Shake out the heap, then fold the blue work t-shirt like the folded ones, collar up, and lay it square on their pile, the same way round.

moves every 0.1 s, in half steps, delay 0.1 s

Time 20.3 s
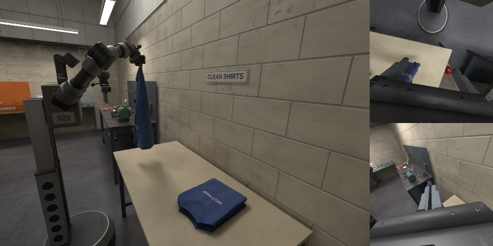C514 R408470601497530595600500503004e392470475 L335545593500600500451500587110e312465651

R502484499 L500486500e503482501
R502494499
hold
hold
hold
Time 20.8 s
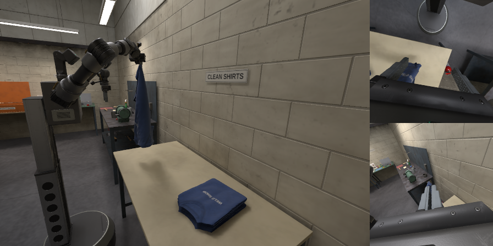C514 R409468601497530595600500503004e392467475 L335543593500600500451500587110e312463651

L497498499
hold
hold
hold
hold
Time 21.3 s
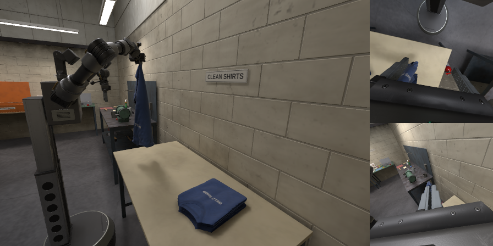C514 R408468601497530595600500503004e392467475 L335543593500600500451500587110e312462651

hold
hold
hold
hold
hold
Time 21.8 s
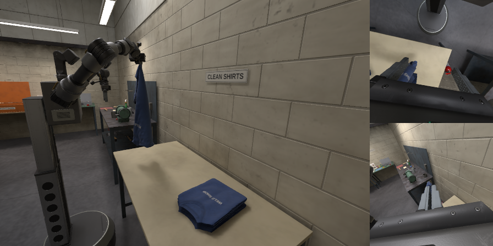C514 R408468601497530595600500503004e392467475 L335543593500600500451500587110e312462651

hold
hold
hold
hold
hold
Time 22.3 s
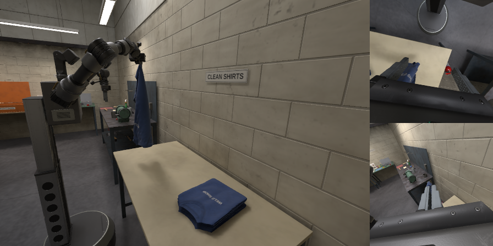C514 R408468601497530595600500503004e392467475 L335543593500600500451500587110e312462651

hold
hold
hold
hold
hold
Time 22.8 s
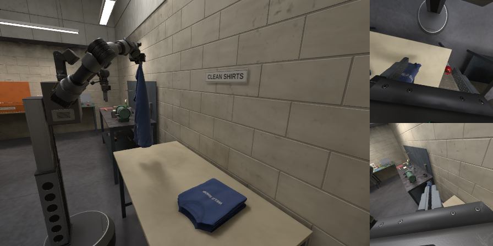C514 R408468601497530595600500503004e392467475 L335543593500600500451500587110e312462651

hold
hold
hold
hold
hold
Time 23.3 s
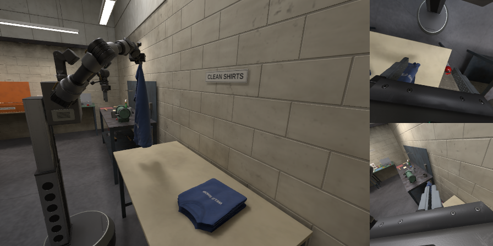C514 R408468601497530595600500503004e392467475 L335543593500600500451500587110e312462651

hold
hold
hold
hold
hold
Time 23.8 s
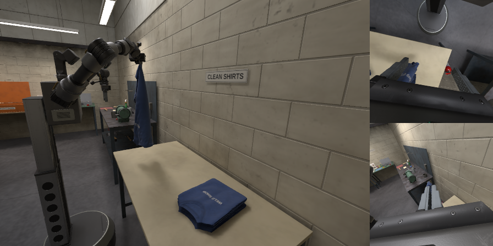C514 R408468601497530595600500503004e392467475 L335543593500600500451500587110e312462651

hold
hold
hold
hold
hold
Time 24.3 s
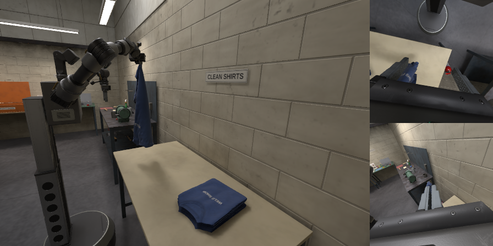C514 R408468601497530595600500503004e392467475 L335543593500600500451500587110e312462651

hold
hold
hold
hold
hold
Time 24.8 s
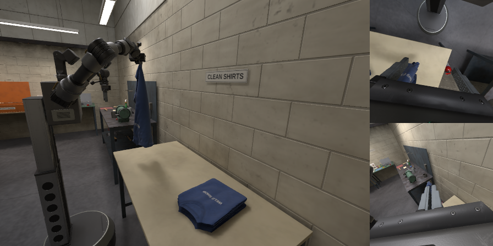C514 R408468601497530595600500503004e392467475 L335543593500600500451500587110e312462651

hold
hold
hold
hold
hold
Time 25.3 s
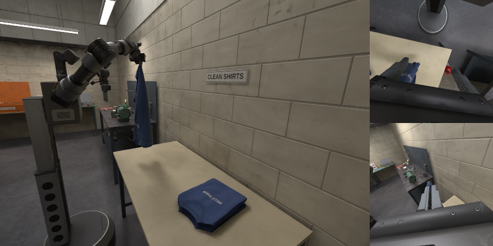C514 R408468601497530595600500503004e392467475 L335543593500600500451500587110e312462651

hold
hold
hold
hold
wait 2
L504500520495488498500
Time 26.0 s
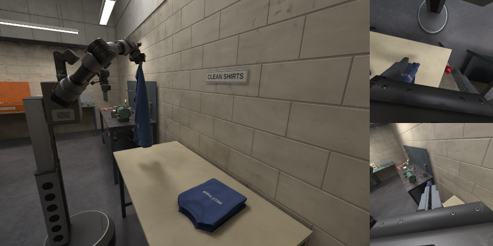C514 R408468601497530595600500503004e392467475 L335543593500600500451500587110e312462651

L508500539488476495500
L511500553484468493500
L510500556484466493500
L509498554485466494500
L511498549487468493500
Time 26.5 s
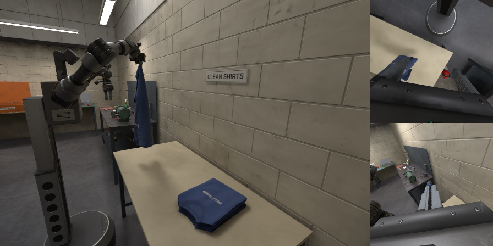C514 R408468601497530595600500503004e392467475 L338543604506599489431512572110e304469667

L512498546487468493500
L512498543486468492500
L513498545484466493500
L512498546484466493500
L513498545485466494500
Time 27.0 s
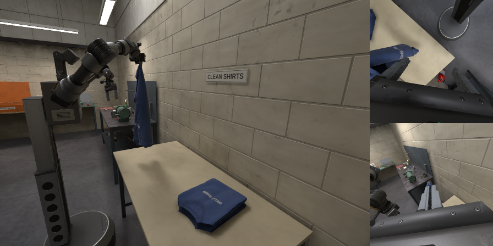C514 R409468601497530595600500503004e392467475 L341543615516597480416524548110e293476680

L514498542485468494500
L516496537486468492500
L515496535486468492500e457522530
L516496533486466492500e460520527
L516496533485466494500
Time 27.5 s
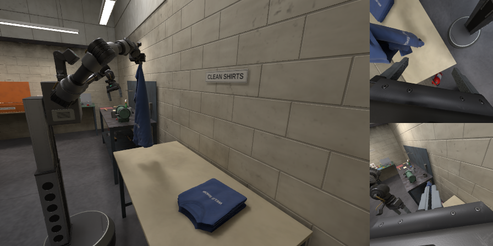C514 R408468601497530595600500503004e392467475 L345542625528593475408533520110e283483689

L518496529485468494500
L520496528484468493500
L522496524484468493500
L520496521484468493500
L521494514483472493500
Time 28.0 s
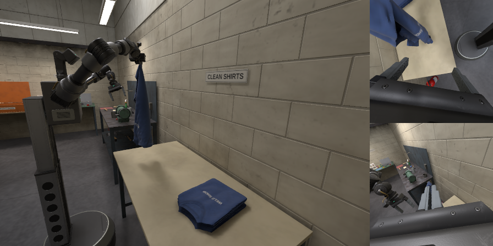C514 R408468601497530595600500503004e392467475 L350541631540587472408539489110e277489693

L521492509477478492500
L522492506472486490500
L522490506467492491500
L519488506466494489500
L519484506465494490500
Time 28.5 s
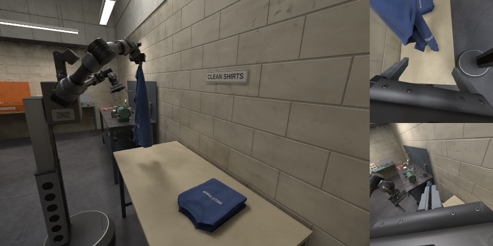C514 R408468601497530595600500503004e392467475 L355539633550576458414540469110e271499698

L518482504465494490500
L520478503465496490500
L520476503465496487500e467540511
L519474506465494487500
L519472506465494490500
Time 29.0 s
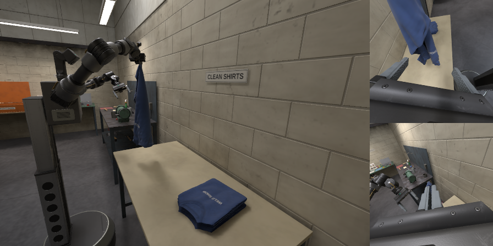C514 R408468601497530595600500503004e392467475 L360534634558556441419536454110e263509702

L516470505465496490500
L517468507465496490500
L516468505465494490500
L517466507465494490500
L516464505464494488500
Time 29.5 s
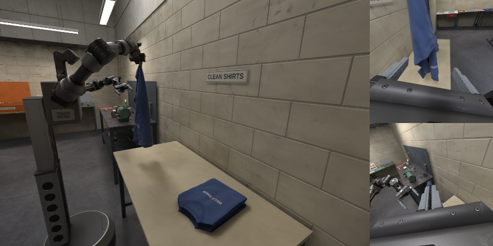C514 R408468601497530595600500503004e392467475 L364526636565532431424526441110e259518703

L515464506465494487500
L515464506465494490500
L514460508465494490500
L514460508465496490500
L514460508464494488500
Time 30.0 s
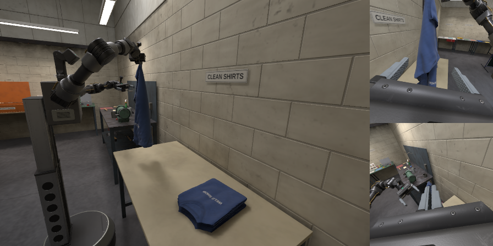C514 R408468601497530595600500503004e392467475 L368517638570505428429514431110e258526704

L514460508464494488500
L513460507465494490500e504524500
L511462508467496491500e509520500
L506474503477498492500
hold
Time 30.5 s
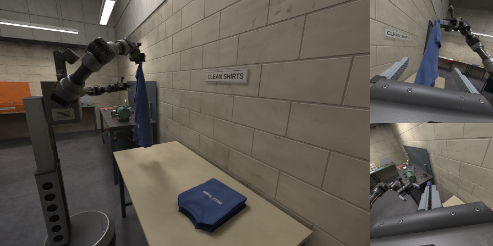C514 R408468601497530595600501503004e392467475 L371508639572481433432500427110e259531703

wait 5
L499498498
hold
hold
hold
L506484478505494504487
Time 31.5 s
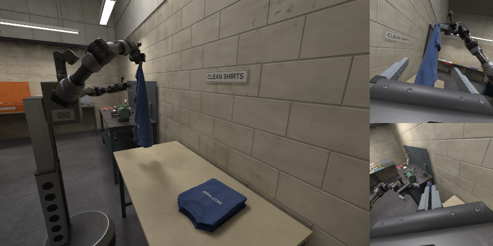C514 R408468601497530595600500503004e392467475 L371508639572480433432500427110e260532703

L513470457508488510475
L517458440508484511500
L519458439509484513465
L518458442509484513500
L517458443509484513481
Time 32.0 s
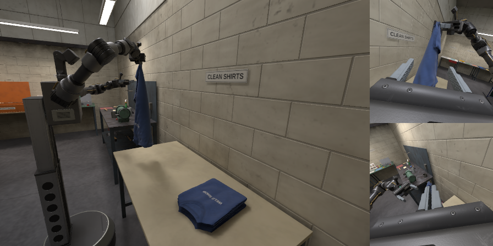C514 R408468601497530595600500503004e392467475 L374500628579490440440500420073e269522703

L516460446508484511500
L515460448508484511500e550416479
L509474466
L503488485
hold
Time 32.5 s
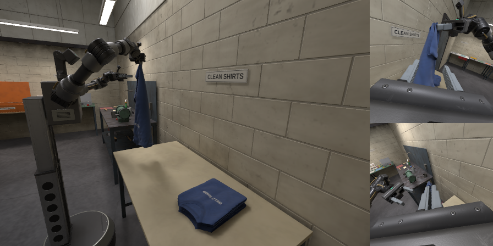C514 R409468601497530595600500503004e392467475 L378492617586500449449500414060e278508699

hold
hold
hold
hold
hold
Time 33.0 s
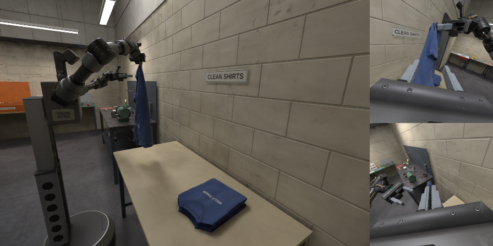C514 R408468601497530595600500503004e392467475 L378492618586500449449500414060e278508699

hold
hold
hold
hold
hold
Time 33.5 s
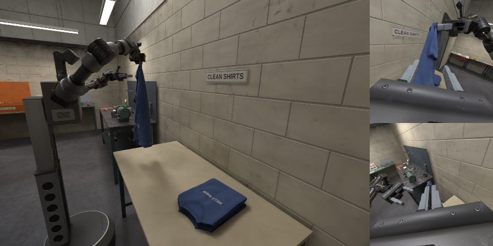C514 R408468601497530595600500503004e392467475 L378492617586500449449500414060e278508699

hold
hold
hold
hold
hold
